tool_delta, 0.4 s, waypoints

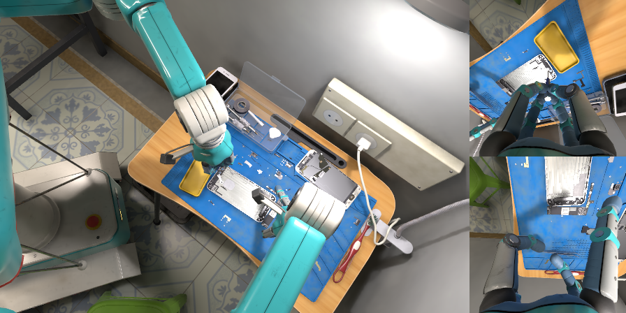R 142 704 105, 0 100 0, 99 0 16, 16, tips 0 -15 111, 93 0 111, 0 14 111, -95 0 110. L -8 685 254, 11 99 -3, -93 11 34, 3, tips 0 8 122, 8 0 123, 0 -8 123, -9 0 124. Base. Camera 785, 4 93 36, 100 -5 0

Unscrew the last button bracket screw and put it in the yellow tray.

R500500500500500500501i503500496m500500500r499500499 L500500500500500526497t500493496i488502493m501511493r513502492 B500500500
